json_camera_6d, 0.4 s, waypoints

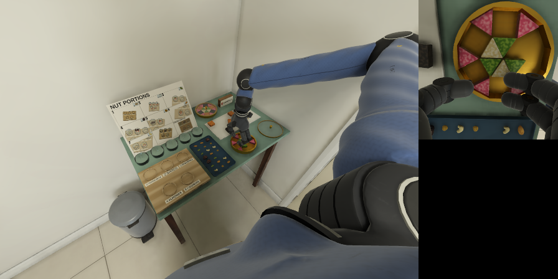R 161 -2 941, 1 68 73, 56 60 -57, 38, tips 0 -31 159, 15 29 160, -15 29 160. Base. Camera 1539, 0 -67 -74
{"arm": {"position": [0.161, -0.002, 0.941], "rotation": [0.829, -0.415, 0.375, 0.559, 0.605, -0.567], "gripper": 0.038, "thumb": [0.000, -0.031, 0.159], "index": [0.015, 0.029, 0.160], "middle": [-0.015, 0.029, 0.160]}, "base": [0.000, 0.000, 0.000]}

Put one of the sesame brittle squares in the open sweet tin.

{"arm": {"position": [0.130, -0.073, 1.017], "rotation": [0.858, -0.382, 0.345, 0.514, 0.628, -0.584], "gripper": 0.038, "thumb": [0.000, -0.031, 0.158], "index": [0.015, 0.029, 0.160], "middle": [-0.015, 0.030, 0.160]}, "base": [0.000, 0.000, 0.000]}
